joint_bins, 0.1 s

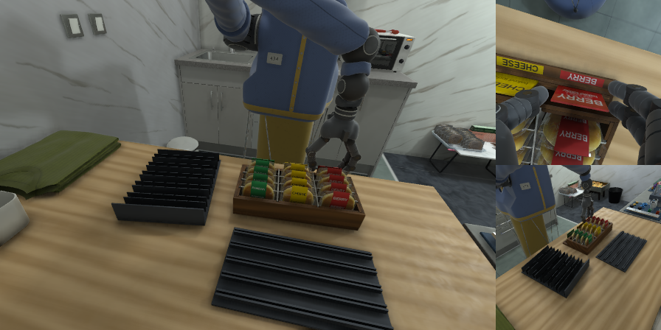R joints 113 -6 -107 115 -63 13 101, 486 238 76, 1 0 -100, -34 94 0, 82, tips 0 -53 177, 15 50 178, -15 55 178. Torso joints 603. Base. Camera 1167 160 503, -79 -23 -57, -31 95 5

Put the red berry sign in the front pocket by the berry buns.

128 128 129 128 128 129 128 139 128 128 128 128 128 128 128 127 128 128 128 128 128
